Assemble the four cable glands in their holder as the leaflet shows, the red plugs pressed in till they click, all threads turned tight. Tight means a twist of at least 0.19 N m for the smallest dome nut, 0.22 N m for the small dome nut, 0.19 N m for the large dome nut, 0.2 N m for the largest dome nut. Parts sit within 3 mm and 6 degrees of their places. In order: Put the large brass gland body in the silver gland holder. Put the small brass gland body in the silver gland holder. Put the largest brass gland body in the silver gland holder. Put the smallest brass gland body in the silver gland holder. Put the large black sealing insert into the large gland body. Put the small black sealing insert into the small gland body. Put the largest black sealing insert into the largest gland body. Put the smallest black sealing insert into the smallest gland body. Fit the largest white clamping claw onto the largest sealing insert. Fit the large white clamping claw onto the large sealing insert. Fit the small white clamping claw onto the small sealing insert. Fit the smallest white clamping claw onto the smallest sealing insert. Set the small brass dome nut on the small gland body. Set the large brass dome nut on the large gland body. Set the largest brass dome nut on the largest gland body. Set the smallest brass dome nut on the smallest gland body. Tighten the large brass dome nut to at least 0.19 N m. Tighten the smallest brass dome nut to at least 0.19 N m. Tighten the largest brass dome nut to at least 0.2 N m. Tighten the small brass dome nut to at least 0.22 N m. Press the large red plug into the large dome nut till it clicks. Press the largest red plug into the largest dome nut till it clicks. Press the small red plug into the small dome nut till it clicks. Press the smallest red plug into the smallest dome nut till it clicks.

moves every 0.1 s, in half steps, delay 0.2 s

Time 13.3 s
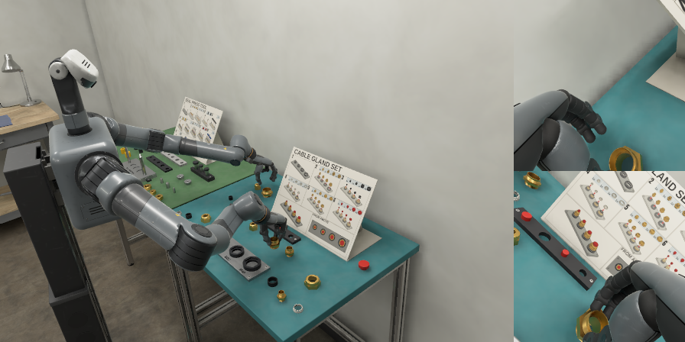C528 R490720544501600500569500572024t517526623i525567624m506567624r486542557e447649442 L489725658500600499411499455046t516485623i526422625m506422625r487460567e380656634

R409504527499474502500e498508501
R419508523501474502500e497510503
R434508519502476501500
R453506512500480500500
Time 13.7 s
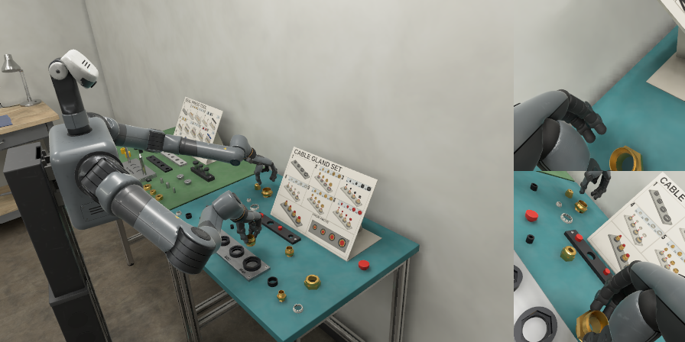C528 R469720550500600500554500584024t517526623i525567624m506567624r486542557e446650441 L489725658500600499411499455046t516485623i526422625m506422625r487460567e380656634

R471504508499486502500
R488502505
R498500501
hold
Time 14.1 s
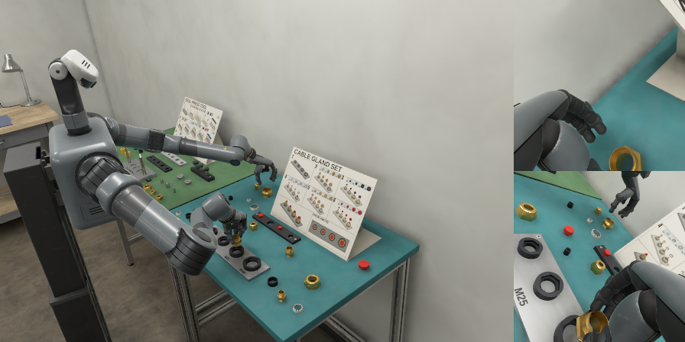C528 R458722553500600500540500592024t517526623i525567624m506567624r486542557e446652443 L489725658500600499411500455046t516485623i526422625m506422625r487460567e380656634

hold
R501512498
R499524498501502498500
R499526498
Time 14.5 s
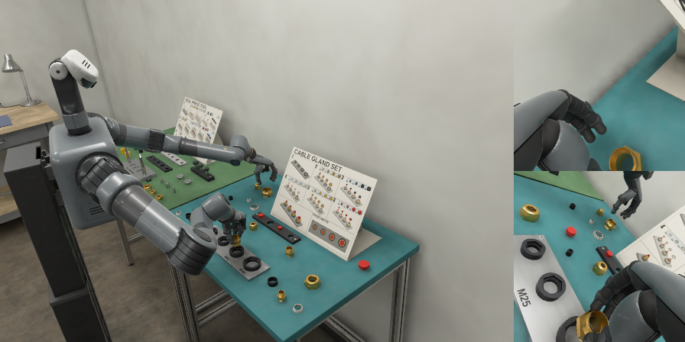C528 R458722553500600500540500592024t517526623i525567624m506567624r486542557e446652442 L489725658500600499411500455046t516485623i526422625m506422625r487460567e380656634

R499522498
R499518498
R500516500
R500514500
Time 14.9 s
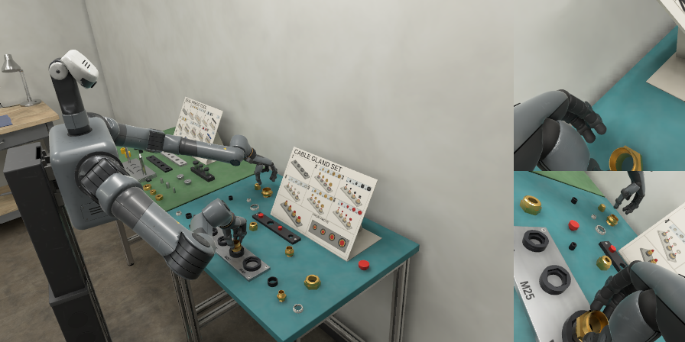C528 R458728552500600500541500591024t517526623i525567624m506567624r486542557e445655443 L489725658500600499411499455046t516485623i526422625m506422625r487460567e380656634

R498512499
R500510500
R500508500
R500506500
